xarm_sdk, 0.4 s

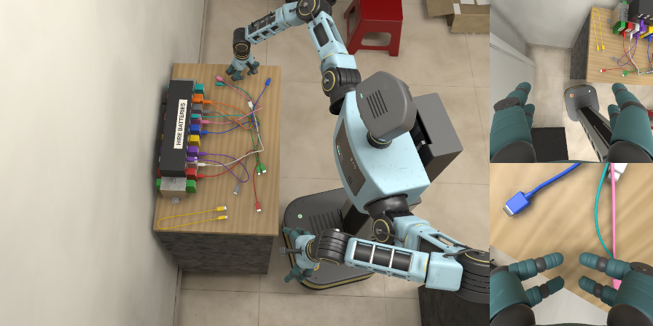R 301 -596 820, -1 1 -100, 92 40 0, 17, tips 19 -17 109, 19 17 109, -19 17 109, -19 -17 109. L 344 227 1154, 29 -21 -93, -21 -97 15, 112, tips 19 66 131, 19 -66 131, -19 -66 131, -19 66 131. Base. Camera 522 477 2435, -8 -39 -92, -97 22 -1
right.set_servo_cartesian([301.2, -595.6, 819.8, -179.8, -0.5, 113.4])
right.set_gripper_position(132)
right.move_thumb(18.6, -16.7, 108.8)
right.move_index(18.6, 16.9, 108.7)
right.move_middle(-18.6, 17.0, 108.8)
right.move_ring(-18.6, -17.3, 108.8)
left.set_servo_cartesian([344.1, 226.5, 1153.8, 170.8, -19.0, -9.3])
left.set_gripper_position(850)
left.move_thumb(18.6, 66.1, 131.0)
left.move_index(18.6, -66.1, 131.0)
left.move_middle(-18.6, -66.1, 131.0)
left.move_ring(-18.6, 66.1, 131.0)
base.move(0.0, 0.0, 0.0)

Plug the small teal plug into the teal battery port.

right.set_servo_cartesian([363.9, -607.1, 857.7, -179.7, -10.2, 126.5])
right.move_thumb(18.6, -16.6, 108.8)
right.move_index(18.6, 17.3, 108.7)
right.move_middle(-18.6, 16.9, 108.9)
right.move_ring(-18.6, -17.6, 108.9)
left.set_servo_cartesian([343.8, 226.8, 1153.8, 170.7, -19.0, -9.3])
base.move(-0.1, 0.0, 0.0)
